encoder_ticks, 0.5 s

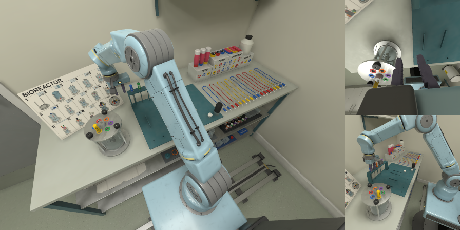R joints -10 36 10 81 -27 74 -3, 612 167 238, 0 0 -100, 8 -100 0, 28. Torso joints 529. Base. Camera 8 151 711, 56 -28 -78, -45 -90 0
1929,2463,2165,2973,1739,2887,2012,28,529,0,0,2048

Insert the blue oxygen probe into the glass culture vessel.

2038,2563,2225,2823,1654,2958,1578,28,529,0,0,2048
